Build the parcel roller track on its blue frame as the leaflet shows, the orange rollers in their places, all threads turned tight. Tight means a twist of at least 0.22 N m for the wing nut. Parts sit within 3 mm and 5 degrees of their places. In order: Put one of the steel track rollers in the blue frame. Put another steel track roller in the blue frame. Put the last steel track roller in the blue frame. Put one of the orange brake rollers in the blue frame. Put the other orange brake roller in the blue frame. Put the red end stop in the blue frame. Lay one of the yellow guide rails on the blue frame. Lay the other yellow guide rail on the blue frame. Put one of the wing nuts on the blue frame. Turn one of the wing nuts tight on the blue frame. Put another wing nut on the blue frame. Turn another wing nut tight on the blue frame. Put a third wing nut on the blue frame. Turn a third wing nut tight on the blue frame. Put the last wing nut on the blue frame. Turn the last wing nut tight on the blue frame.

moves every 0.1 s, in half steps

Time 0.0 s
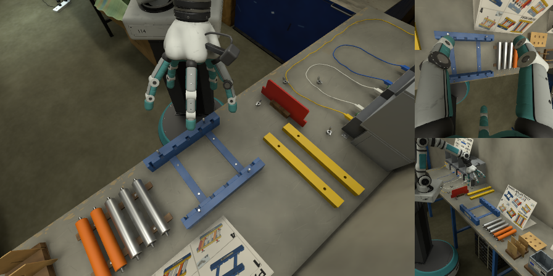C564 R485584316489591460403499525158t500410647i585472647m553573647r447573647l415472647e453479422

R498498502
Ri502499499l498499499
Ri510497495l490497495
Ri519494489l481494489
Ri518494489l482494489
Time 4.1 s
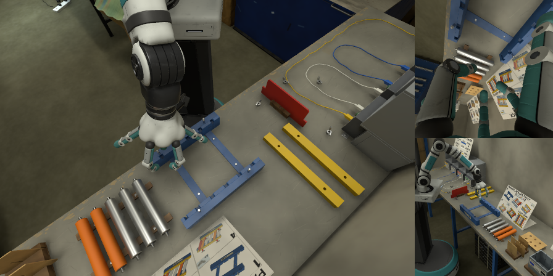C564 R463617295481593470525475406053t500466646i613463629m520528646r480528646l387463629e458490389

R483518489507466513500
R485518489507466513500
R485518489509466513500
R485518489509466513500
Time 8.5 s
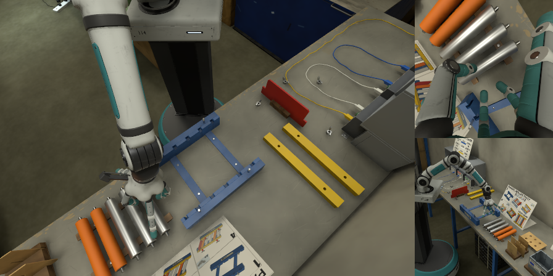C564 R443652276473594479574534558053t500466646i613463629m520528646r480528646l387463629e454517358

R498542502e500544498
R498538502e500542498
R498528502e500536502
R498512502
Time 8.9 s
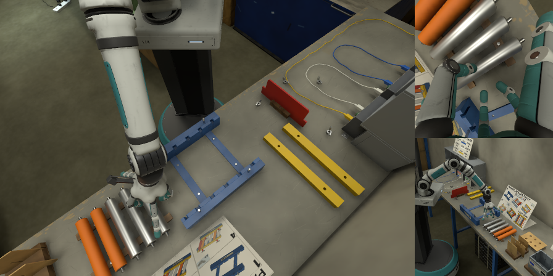C564 R443660275473594479574534558053t500466646i613463629m520528646r480528646l387463629e454526358

hold
hold
hold
hold
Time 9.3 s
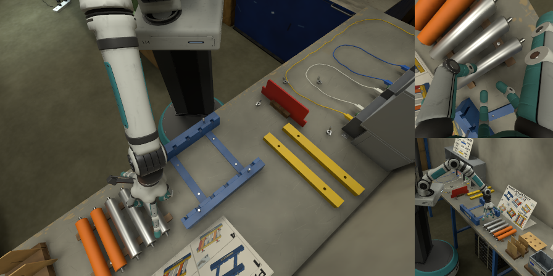C564 R443660275473594479574534558053t500466646i613463629m520528646r480528646l387463629e454526359

R492520495
R487542487
R485552487
R487546489
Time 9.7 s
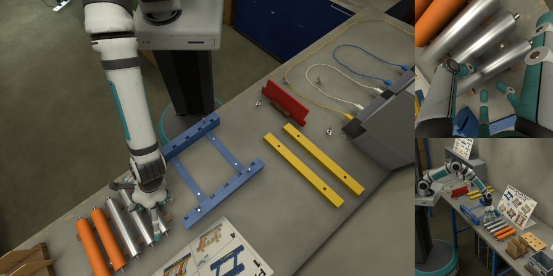C564 R440669273473594479574534558053t500466646i613463629m520528646r480528646l387463629e453532354

R489538491
R490528495t500501500m499499500r501499500
R492516497t500505500m497496500r503496500
Rt500508500m495493500r505493500
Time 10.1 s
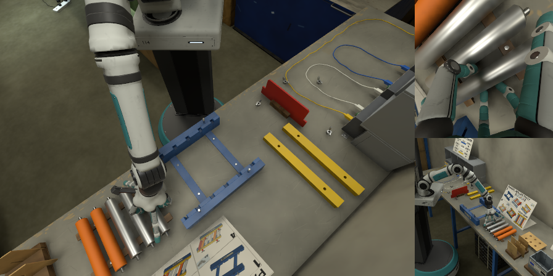C564 R439674271473594479574534558048t500469646i613463629m519526647r481526647l387463629e452538351

Rt500510500m494491500r506491500
Rt500511500m493491500r507491500
Rt500505497i499501501m498496497r502496497l501501501
Rt500512492i496502504m495491493r505491493l504502504
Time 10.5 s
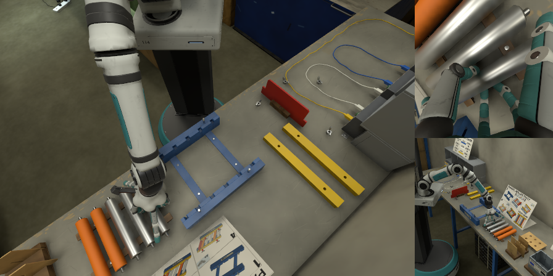C564 R439674271473594479574534558038t500472648i612464630m515522647r485522647l388464630e452538351

Rt500519488i493502506m493487491r507487491l507502506
Rt500518490
Rt500519491i494502505m493487494r507486494l506502505
Rt500518491i494502505l506502505
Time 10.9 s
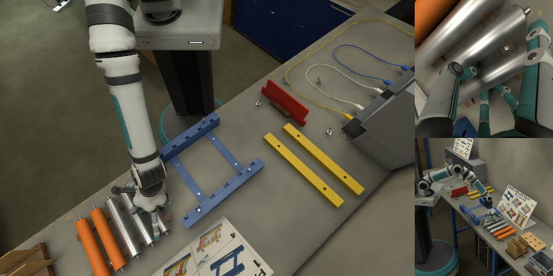C564 R439675271473594479574534558036t500474646i605466636m514522646r486522646l395466636e452538351

Ri494502505m494486494l506502505
hold
hold
R500470502m494485493r506485493
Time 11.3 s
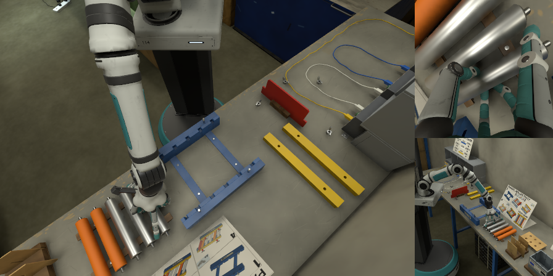C564 R439674271473594479574534558036t500474646i600467640m514522646r486522646l400467640e452538351

R500444502
R507424509
R519416519
R544424535
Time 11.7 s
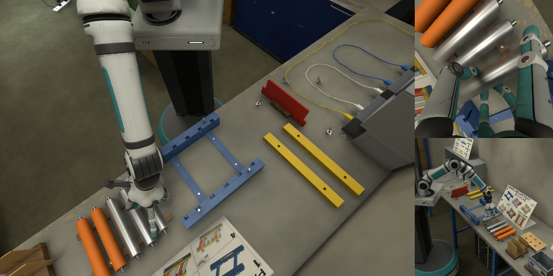C564 R442658274473594479574534558036t500474646i600467640m514522646r486522646l400467640e453528357

R564444553
R576468564
R581482566m495485493r505485493
R583494568
